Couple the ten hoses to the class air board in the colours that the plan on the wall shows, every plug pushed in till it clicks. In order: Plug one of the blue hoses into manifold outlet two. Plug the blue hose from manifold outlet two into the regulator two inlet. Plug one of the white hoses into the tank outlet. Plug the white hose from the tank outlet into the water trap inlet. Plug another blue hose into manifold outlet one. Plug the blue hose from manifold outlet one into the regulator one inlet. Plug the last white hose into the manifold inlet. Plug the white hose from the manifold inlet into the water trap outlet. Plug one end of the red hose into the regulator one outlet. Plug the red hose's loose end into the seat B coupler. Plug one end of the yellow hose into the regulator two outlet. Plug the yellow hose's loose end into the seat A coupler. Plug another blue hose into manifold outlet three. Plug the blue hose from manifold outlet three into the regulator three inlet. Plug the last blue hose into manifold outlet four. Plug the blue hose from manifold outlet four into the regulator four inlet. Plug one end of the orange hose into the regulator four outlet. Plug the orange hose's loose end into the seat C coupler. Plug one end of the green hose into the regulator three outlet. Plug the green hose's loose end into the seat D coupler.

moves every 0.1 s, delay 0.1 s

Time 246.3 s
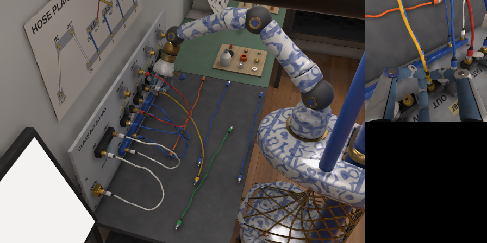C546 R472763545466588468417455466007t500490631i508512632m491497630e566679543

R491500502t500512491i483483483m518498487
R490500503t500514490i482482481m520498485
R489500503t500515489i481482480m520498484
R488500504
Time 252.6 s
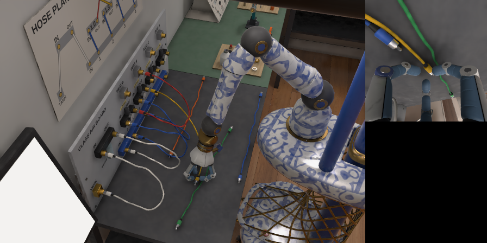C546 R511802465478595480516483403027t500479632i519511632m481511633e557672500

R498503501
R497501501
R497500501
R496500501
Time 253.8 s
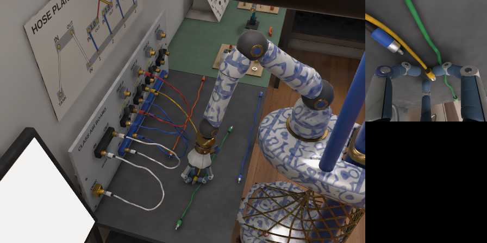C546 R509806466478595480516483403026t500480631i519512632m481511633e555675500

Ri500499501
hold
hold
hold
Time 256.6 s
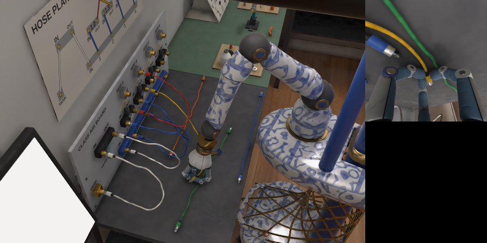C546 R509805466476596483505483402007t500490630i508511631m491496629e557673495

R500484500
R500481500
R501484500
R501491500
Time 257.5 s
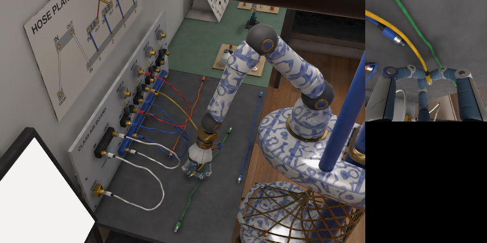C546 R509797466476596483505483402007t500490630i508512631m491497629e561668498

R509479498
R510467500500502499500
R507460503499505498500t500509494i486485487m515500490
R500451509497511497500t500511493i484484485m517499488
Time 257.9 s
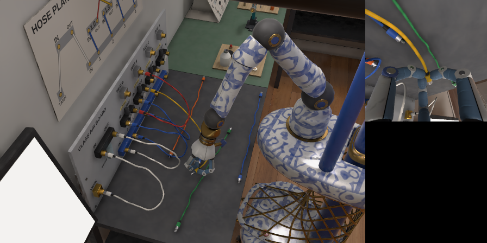C546 R512789465476596483504483401007t500490630i508512631m491497629e567663499

R493445516496517495500t500512492i483483483m519498486
R486443521494521495500t500513491i482482482m519498485
R481444523494522495500
R479445525494522495500
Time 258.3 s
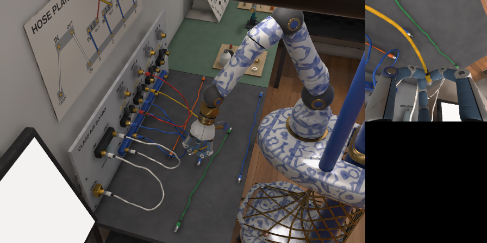C546 R509764473477596483477477405007t500490630i507512631m491497629e584653506

R478445526493522496500
R478445526493522497500
R478445526493522497500
R477447527492522498500
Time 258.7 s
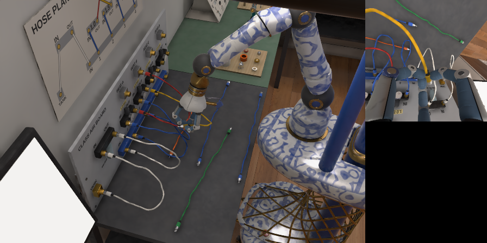C546 R500741483476595481448471420006t500490630i507512631m491497629e590650508

R473450528492522499500
R464464529492522499500
R455482528493521499500
R451504524494518500500
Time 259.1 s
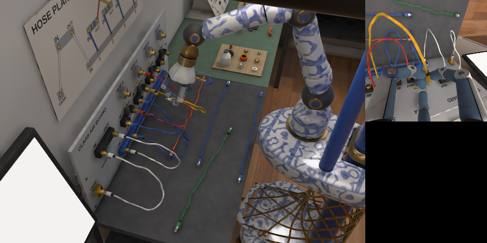C546 R488723495471593479426464443007t500490630i507512631m491497629e584653511

R454520518496513501500
R460524513498507501500
R465520511
R471514509
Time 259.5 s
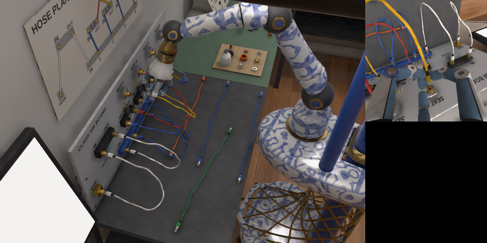C546 R472729501469593478418462457007t500490630i507512632m491497629e572660515

R477509507
R487504504t500511492i485482483m518499487
R495501502t500508495i489484488m514501492
hold
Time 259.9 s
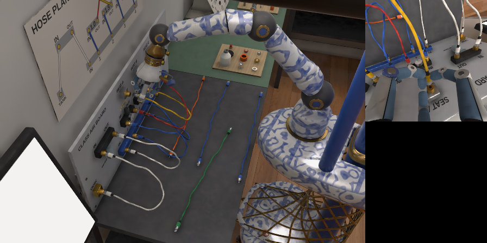C546 R462733504468592479418462457007t500490630i507512632m491497629e563668516

hold
R500500500500500501500
hold
R498499501499500498500
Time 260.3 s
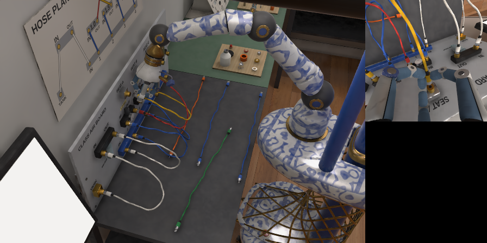C546 R462733504468592479418461457007t500490630i507512632m491496629e563668516

R495498501498500494500
R494499501498500494500
R495500501t500509494i488483487m515501491
R496500502499500499500t500508494i489483487
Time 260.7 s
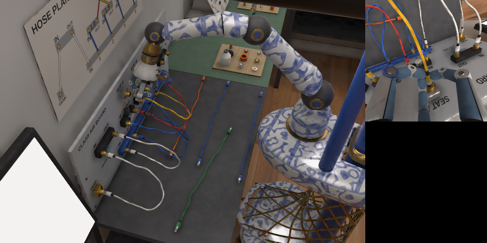C546 R461733505473593477416465458007t500490630i507512632m491496629e559672516

R495500502
R493500502
R492499502t500509494
R491500503t500511493i486483485m517501489
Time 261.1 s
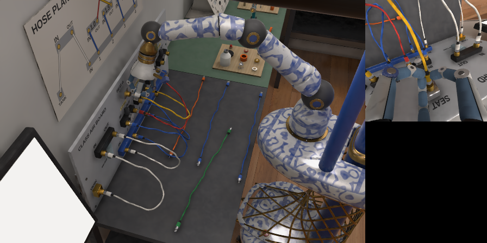C546 R459733505474593476416466459007t500489630i508511632m491496629e556675516

R490500503t500513490i484483482m518500486
R490501503t500514489i482483480m519500485
R489500504t500514490i482484481m519499485
R491501503
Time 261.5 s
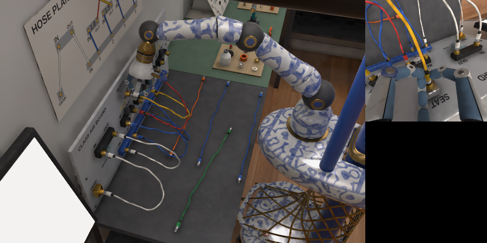C546 R457732506474593476416466459007t500488630i508510632m491495629e553679516

hold
R495500501
R499500500
R501500499
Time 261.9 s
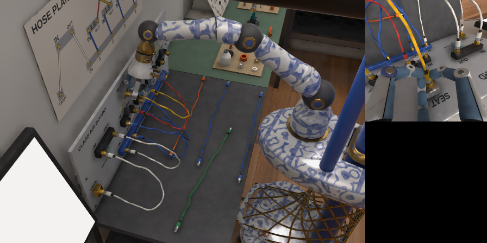C546 R457732506474593476416466459008t500488631i509509632m491494629e554679516

R503500499
R502500499
hold
Ri483482481m519498484
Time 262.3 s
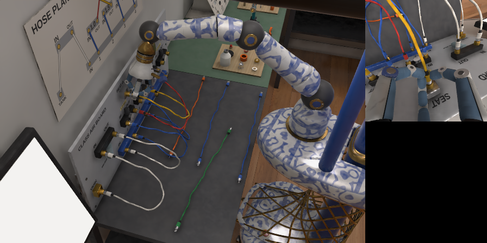C546 R457733506473593476416465459007t500489630i507511632m491496630e555677517

Rt500511492i485483484m517500487
Rt500508495i488489489m511498491
Rt500504498i495494496m506500497
Rt500499500i500499500m501500500
Ri501500500m500501500
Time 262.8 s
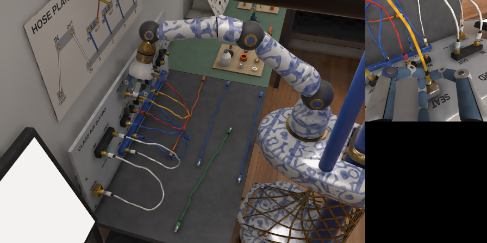C546 R458733506474593476416465459008t500489631i507512632m490496630e555677517

R501500499t500498500i502500500m499501500
R503499499t500498499i502500499
R506498498t500496500i504501500m498502500
R508493497t500492501i509502500m490509501
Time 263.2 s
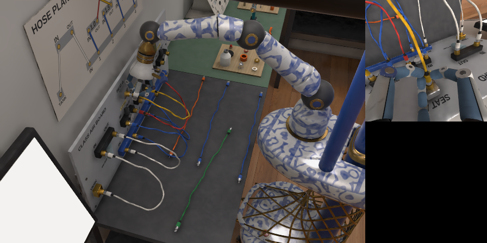C546 R458733506474593476416465459012t500486631i509512632m488496630e556676517

R510488497i508500500m490513501
R514487496i506498500m490514501
R519486495i503498501m498510502
R526483493501498500500t500499501m502504501
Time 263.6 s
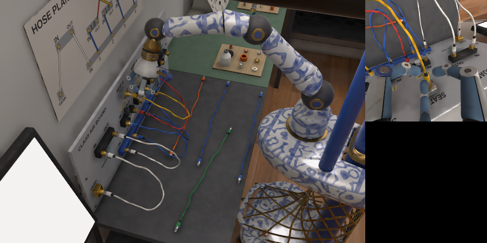C546 R464727504473593476416465459029t500479632i518512632m478510632e562669516

R533480490502495500500i501499501m503500501
R543483487503488500500m503499500
R551489484505481500500
R553506484507476500500
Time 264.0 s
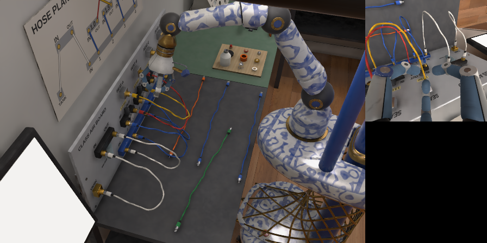C546 R481721498476594476424466444028t500478633i519511633m481511632e578657514

R550525485508474501500
R542542488508473502500
R536551490507473503500
R532554491506473503500
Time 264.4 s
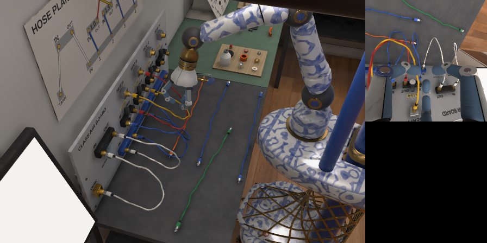C546 R500737492480596479452472417027t500478633i519511633m482511632e589651511

R531554491506474504500
R532554491506474505500
R532554492506474505500
R529555492505474506500
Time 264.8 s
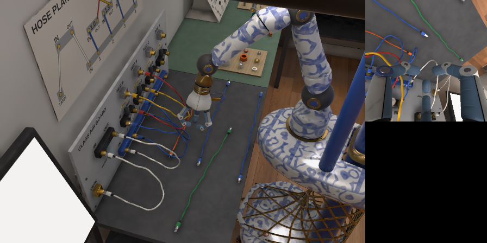C546 R513760489482596480489478403027t500478633i519511633m482511632e588651513

R525557493504474507500
R517556496503478506500
R508554498502484504500
R499547501501491502500
